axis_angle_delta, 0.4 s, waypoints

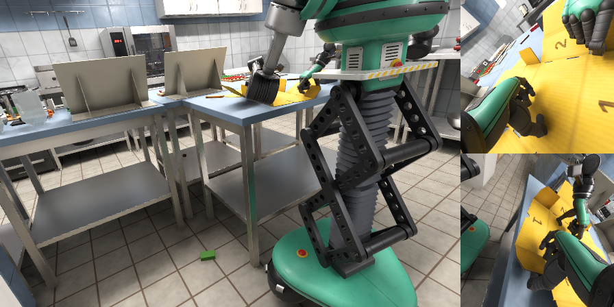R 400 -131 873, 1 -1 -100, 17 99 -1, 28, tips 16 17 106, 16 76 108, 6 44 74, -10 40 66, -21 39 60. L 514 29 863, 10 -11 -99, -69 70 -15, 27, tips 16 -17 106, 16 -76 107, 6 -44 74, -10 -40 66, -21 -39 60. Base. Camera -559 660 1117, 86 -32 -40, -38 -92 -9

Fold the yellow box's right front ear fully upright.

right position: 0.2 2.3 1.7; rotation: -0.75 0.16 -0.64 5.0; gripper: 2.7; thumb: 0.1 0.0 0.0; index: 0.0 0.0 0.0; middle: 0.0 0.0 0.0; ring: 0.0 0.0 0.0; little: 0.0 0.0 0.0
left position: 0.0 0.0 -0.3; rotation: -0.92 -0.30 0.25 0.2; gripper: 2.8; thumb: 0.1 0.2 0.0; index: 0.0 0.0 0.0; middle: 0.0 0.0 0.0; ring: 0.0 0.0 0.0; little: 0.0 0.0 0.0
base: 0.0 0.0 0.0
